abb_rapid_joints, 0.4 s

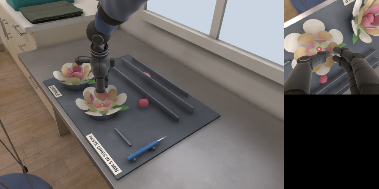R joints 71 77 -119 129 -35 -28 87, 438 -372 101, 18 20 -96, 78 57 27, 6, tips 0 -15 177, 15 14 178, -15 14 178. Torso joints 922. Base. Camera -132 -900 634, 69 41 -60, 53 -85 3
MoveAbsJ [71.3,76.8,-118.9,128.6,-34.6,-28.3,86.8], vmax, fine, tool0;
g_MoveTo 6.0;
Set_thumb [0.0,-14.9,176.5];
Set_index [15.2,13.7,178.2];
Set_middle [-15.2,13.6,178.3];
Set_torso [921.6];
Set_base [0.0,0.0,0.0];

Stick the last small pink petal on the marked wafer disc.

MoveAbsJ [76.9,75.6,-118.8,128.4,-40.5,-25.4,87.9], vmax, fine, tool0;
g_MoveTo 18.2;
Set_thumb [0.0,-21.7,176.6];
Set_index [15.2,20.5,178.2];
Set_middle [-15.2,20.3,178.3];
Set_torso [920.5];
Set_base [0.1,0.0,0.0];
